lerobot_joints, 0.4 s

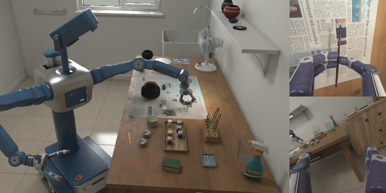R joints 142 68 104 55 -43 -34, 581 -312 44, 67 72 -14, 63 -67 -40, 126, tips 0 -75 146, 12 74 147, -12 74 147. L joints 124 42 40 152 65 9, 596 658 40, 12 18 -98, 77 61 21, 0, tips 0 9 130, 12 -6 132, -12 -8 130. Torso joints 512. Camera 1598 -669 1028, -65 58 -50, 66 75 1
{"right_j1.pos": 142.2, "right_j2.pos": 67.9, "right_j3.pos": 103.5, "right_j4.pos": 55.0, "right_j5.pos": -43.5, "right_j6.pos": -34.3, "right_grip.pos": 100, "right_thumb_x.pos": 0.0, "right_thumb_y.pos": -74.9, "right_thumb_z.pos": 145.6, "right_index_x.pos": 11.5, "right_index_y.pos": 73.6, "right_index_z.pos": 146.7, "right_middle_x.pos": -11.5, "right_middle_y.pos": 73.6, "right_middle_z.pos": 146.7, "left_j1.pos": 124.0, "left_j2.pos": 42.1, "left_j3.pos": 40.5, "left_j4.pos": 152.3, "left_j5.pos": 64.9, "left_j6.pos": 9.0, "left_grip.pos": 0, "left_thumb_x.pos": 0.0, "left_thumb_y.pos": 9.3, "left_thumb_z.pos": 130.1, "left_index_x.pos": 11.5, "left_index_y.pos": -6.5, "left_index_z.pos": 132.2, "left_middle_x.pos": -11.5, "left_middle_y.pos": -7.5, "left_middle_z.pos": 130.3, "t1.pos": 512.5}

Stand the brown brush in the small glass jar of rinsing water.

{"right_j1.pos": 141.6, "right_j2.pos": 67.7, "right_j3.pos": 103.5, "right_j4.pos": 55.7, "right_j5.pos": -43.9, "right_j6.pos": -35.0, "right_grip.pos": 100, "right_thumb_x.pos": 0.0, "right_thumb_y.pos": -74.9, "right_thumb_z.pos": 145.6, "right_index_x.pos": 11.5, "right_index_y.pos": 73.6, "right_index_z.pos": 146.8, "right_middle_x.pos": -11.5, "right_middle_y.pos": 73.6, "right_middle_z.pos": 146.8, "left_j1.pos": 123.9, "left_j2.pos": 42.2, "left_j3.pos": 40.6, "left_j4.pos": 152.3, "left_j5.pos": 64.7, "left_j6.pos": 8.9, "left_grip.pos": 0, "left_thumb_x.pos": 0.0, "left_thumb_y.pos": 3.6, "left_thumb_z.pos": 126.8, "left_index_x.pos": 11.5, "left_index_y.pos": -0.9, "left_index_z.pos": 129.0, "left_middle_x.pos": -11.5, "left_middle_y.pos": -4.3, "left_middle_z.pos": 128.1, "t1.pos": 525.6}
